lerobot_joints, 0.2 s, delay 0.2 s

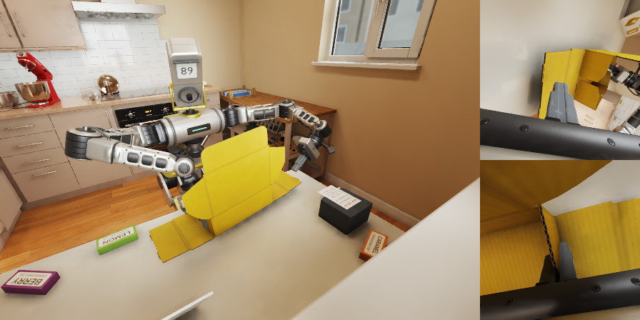R joints 118 48 -124 114 -94 59 69, 471 -190 799, 33 8 -94, -5 -99 -10, 2. L joints 100 60 -104 82 -34 71 4, 491 226 864, 1 -78 -63, -10 -63 77, 0. Torso joints 239. Base. Camera 978 -420 1309, -71 53 -45, 61 79 -3
{"right_j1.pos": 117.5, "right_j2.pos": 47.5, "right_j3.pos": -123.6, "right_j4.pos": 113.6, "right_j5.pos": -93.9, "right_j6.pos": 58.7, "right_j7.pos": 69.5, "right_grip.pos": 2, "left_j1.pos": 99.6, "left_j2.pos": 60.3, "left_j3.pos": -103.6, "left_j4.pos": 81.7, "left_j5.pos": -34.4, "left_j6.pos": 70.5, "left_j7.pos": 3.8, "left_grip.pos": 0, "t1.pos": 239.3, "forward.pos": 0.0, "left.pos": 0.0, "turn_left.pos": 0.0}

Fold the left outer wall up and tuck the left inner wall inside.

{"right_j1.pos": 116.8, "right_j2.pos": 48.3, "right_j3.pos": -123.9, "right_j4.pos": 113.9, "right_j5.pos": -95.1, "right_j6.pos": 57.2, "right_j7.pos": 70.3, "right_grip.pos": 0, "left_j1.pos": 93.0, "left_j2.pos": 60.7, "left_j3.pos": -103.8, "left_j4.pos": 76.4, "left_j5.pos": -34.8, "left_j6.pos": 71.2, "left_j7.pos": -4.1, "left_grip.pos": 0, "t1.pos": 238.9, "forward.pos": 0.0, "left.pos": 0.1, "turn_left.pos": 0.0}
